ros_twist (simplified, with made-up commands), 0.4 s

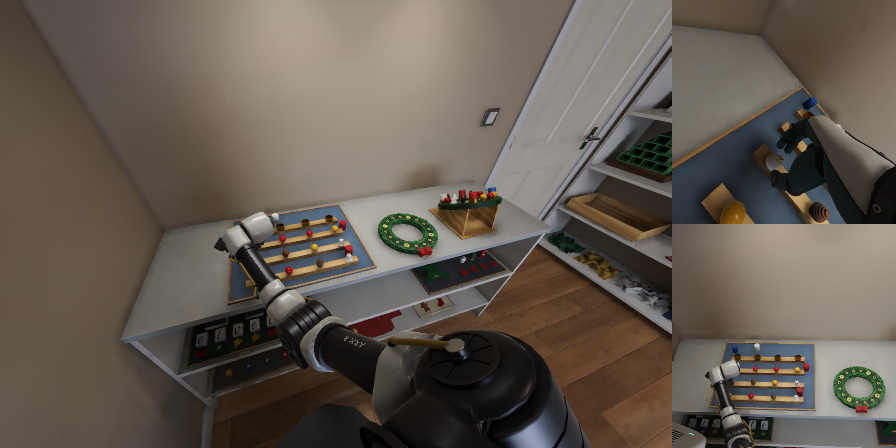R 670 -214 881, 0 0 -100, 100 -8 0, 33, tips 15 22 125, 24 70 125, 6 71 126, -10 40 66, -22 39 59. Base. Camera 72 -60 1473, 58 -53 -62, -66 -75 2

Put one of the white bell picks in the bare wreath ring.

twist: {linear: {x: 0.001, y: -0.001, z: -0.014}, angular: {x: 0.00, y: 0.00, z: 0.00}}
gripper: {position: 0.000}
thumb: {thumb_x: 0.000, thumb_y: 0.019, thumb_z: -0.001}
index: {index_x: 0.000, index_y: -0.021, index_z: 0.000}
middle: {middle_x: 0.000, middle_y: -0.019, middle_z: 0.001}
ring: {ring_x: 0.000, ring_y: 0.000, ring_z: 0.000}
little: {little_x: 0.000, little_y: 0.000, little_z: 0.000}
cmd_vel: {linear: {x: 0.000, y: 0.000}, angular: {z: 0.000}}
